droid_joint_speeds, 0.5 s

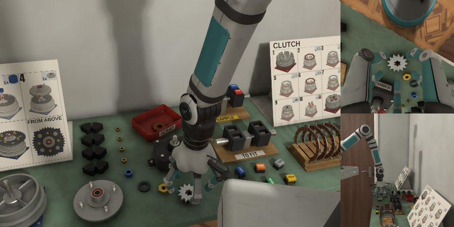R joints -39 41 124 0 15 -47, 373 258 59, 0 0 -100, 5 100 0, 73, tips 0 -45 147, 43 -14 147, 26 36 147, -26 36 147, -42 -14 147. Torso joints 821. Base. Camera -124 272 664, 79 8 -61, 13 -99 4

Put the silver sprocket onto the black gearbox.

[0.00, 0.05, -0.02, 0.00, -0.03, 0.00, 0.54, 0.000, 0.000, 0.000, 0.000, 0.000, 0.000, 0.000, 0.000, 0.000, 0.000, 0.000, 0.000, 0.000, 0.000, 0.000, 0.000, 0.000, 0.000, 0.000]
